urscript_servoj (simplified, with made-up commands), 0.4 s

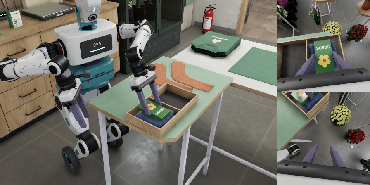R joints 107 55 -89 81 -77 93 -18, 544 -323 96, 18 19 -97, 72 -69 0, 54. L joints 112 -9 -111 48 -80 77 -113, 638 -26 67, 40 9 -91, 21 -98 0, 76. Torso joints 214. Base. Camera 1333 -694 777, -64 54 -55, 64 76 -1
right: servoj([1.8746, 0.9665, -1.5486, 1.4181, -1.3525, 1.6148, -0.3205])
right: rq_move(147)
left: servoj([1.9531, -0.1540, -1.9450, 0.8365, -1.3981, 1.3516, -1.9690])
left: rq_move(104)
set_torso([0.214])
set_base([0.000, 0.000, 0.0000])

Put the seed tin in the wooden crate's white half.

right: servoj([1.8741, 0.9658, -1.5487, 1.4170, -1.3519, 1.6148, -0.3205])
left: servoj([1.9247, -0.1367, -1.9642, 0.8854, -1.4258, 1.3041, -1.9275])
left: rq_move(71)
set_base([0.000, 0.000, -0.0001])
